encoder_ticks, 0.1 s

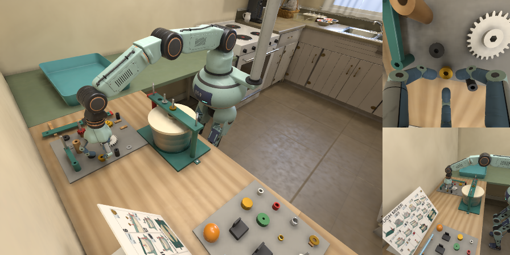R joints -5 73 38 -1 58 -153, 711 58 44, 11 1 -99, -92 38 -9, 39, tips 0 -28 133, 24 14 132, -24 14 132. Torso joints 306. Base. Camera 829 668 661, -55 -53 -64, -74 67 7
1996,2875,2483,2041,2702,307,39,0,-28,133,24,14,132,-24,14,132,306,0,0,2048

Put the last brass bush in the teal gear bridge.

1996,2906,2450,2041,2703,307,39,0,-28,133,24,14,132,-24,13,132,306,0,0,2048
